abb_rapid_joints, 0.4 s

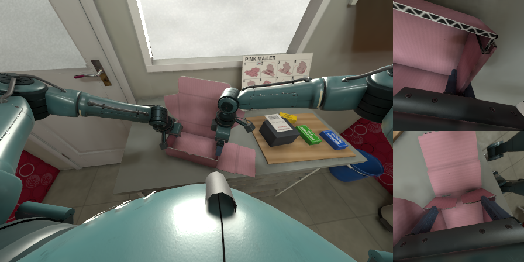R joints 96 19 -113 94 94 -69 -9, 445 -47 88, 0 0 -100, -99 12 0, 102. L joints 88 41 -117 105 54 -53 73, 503 170 38, 41 -6 -91, 13 99 0, 10. Torso joints 427. Base. Head 7 49. Camera 105 10 533, 66 9 -75, 13 -99 0
T_ROB_R: MoveAbsJ [95.5,18.5,-112.8,94.2,94.2,-68.7,-9.1], vmax, fine, tool0;
T_ROB_R: g_MoveTo 101.6;
T_ROB_L: MoveAbsJ [88.5,41.0,-117.4,105.0,54.5,-52.7,73.2], vmax, fine, tool0;
T_ROB_L: g_MoveTo 10.1;
Set_torso [427.1];
Set_base [0.0,0.0,0.0];
Set_head [7.4,48.6];

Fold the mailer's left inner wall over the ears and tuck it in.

T_ROB_R: MoveAbsJ [94.6,18.4,-113.7,94.1,93.4,-68.2,-8.8], vmax, fine, tool0;
T_ROB_R: g_MoveTo 102.2;
T_ROB_L: MoveAbsJ [87.8,40.3,-117.6,104.1,53.3,-53.3,74.0], vmax, fine, tool0;
T_ROB_L: g_MoveTo 13.1;
Set_base [0.0,-0.1,0.0];
Set_head [7.6,48.6];
